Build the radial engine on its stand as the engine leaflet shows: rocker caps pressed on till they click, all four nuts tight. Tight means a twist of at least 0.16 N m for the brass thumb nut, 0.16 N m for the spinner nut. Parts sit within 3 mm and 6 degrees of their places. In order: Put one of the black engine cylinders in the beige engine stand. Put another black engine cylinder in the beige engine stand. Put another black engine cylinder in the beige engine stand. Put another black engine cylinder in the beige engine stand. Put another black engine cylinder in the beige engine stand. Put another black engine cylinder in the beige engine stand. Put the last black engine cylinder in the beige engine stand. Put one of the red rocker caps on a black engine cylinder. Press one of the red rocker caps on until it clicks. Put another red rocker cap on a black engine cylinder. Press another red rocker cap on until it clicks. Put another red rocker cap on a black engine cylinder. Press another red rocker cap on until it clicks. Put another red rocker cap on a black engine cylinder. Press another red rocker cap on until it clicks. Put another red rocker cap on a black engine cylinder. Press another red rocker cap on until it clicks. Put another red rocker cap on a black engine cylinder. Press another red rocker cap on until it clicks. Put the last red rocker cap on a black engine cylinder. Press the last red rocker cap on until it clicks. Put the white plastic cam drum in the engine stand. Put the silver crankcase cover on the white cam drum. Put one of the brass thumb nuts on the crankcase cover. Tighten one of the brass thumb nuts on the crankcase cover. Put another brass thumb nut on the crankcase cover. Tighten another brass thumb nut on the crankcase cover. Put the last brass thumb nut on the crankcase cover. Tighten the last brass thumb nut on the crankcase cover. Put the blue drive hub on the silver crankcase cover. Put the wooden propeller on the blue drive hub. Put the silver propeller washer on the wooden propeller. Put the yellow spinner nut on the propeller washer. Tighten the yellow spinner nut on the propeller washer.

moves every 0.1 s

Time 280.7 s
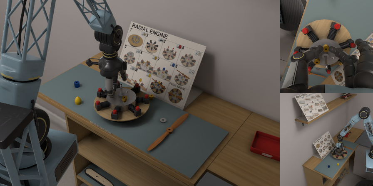C536 R473712539501600507517493598016t500478675i530596675m500517677r470599675e439551473

Rt500499500m500501500
R499499500
Rt500500499m500500499
R500499500t500499499i500502499m500501499r500502499
R500498500t500495500i500503498m500505500r500503498
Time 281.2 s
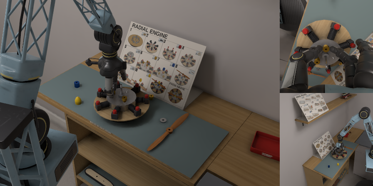C536 R472712540501600507517493598021t500476675i530597675m500520677r470600675e439551473

R500495500t500493500i500515492m500508500r500513492
R500485500i500517490m500506501r500518488
R501473500500501500500t500498500i500516490r500518487
R504458502500507500500i500513490r500512491
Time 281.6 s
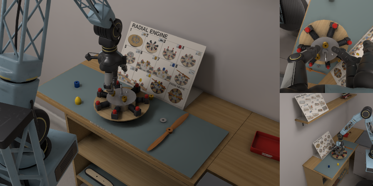C536 R473703539502600507518493598033t500470675i530615664m500527678r470618662e436549469

R510450504500515500500t500501501i500510492r500508494
R519462509500527500500i500507494r500504496
R527481512499537501500i500504497r500502498
R531498515499543501500r500503497
